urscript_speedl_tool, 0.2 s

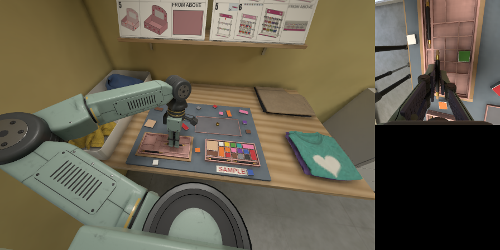R -58 470 301, -11 97 -24, 13 25 96, 8. Base. Camera 1344, 0 76 65, 100 0 0

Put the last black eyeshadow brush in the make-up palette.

speedl(in_tool([-0.020, -0.084, 0.039, 0.06, -0.04, 0.02]), a=5)
rq_move(254)
set_base([0.000, 0.000, 0.00])
